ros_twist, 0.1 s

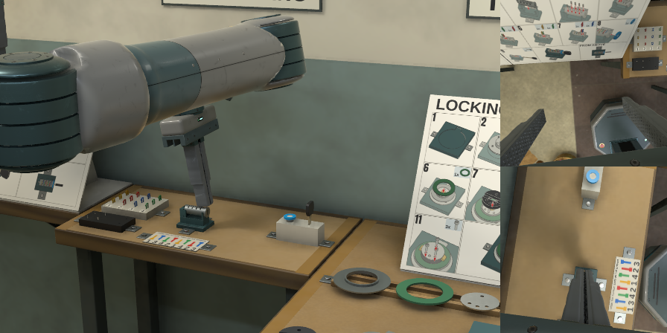R 700 -154 55, -3 -18 -98, -100 9 1, 1. L 613 272 306, 0 0 -100, 0 -100 0, 128. Camera -634 -754 590, 89 34 -31, 35 -94 -2

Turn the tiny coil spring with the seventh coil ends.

right_twist: {linear: {x: -0.006, y: -0.004, z: -0.005}, angular: {x: -0.02, y: -0.22, z: 0.01}}
right_gripper: {position: 0.002}
left_twist: {linear: {x: 0.001, y: 0.000, z: 0.000}, angular: {x: 0.00, y: 0.00, z: 0.00}}
left_gripper: {position: 0.128}
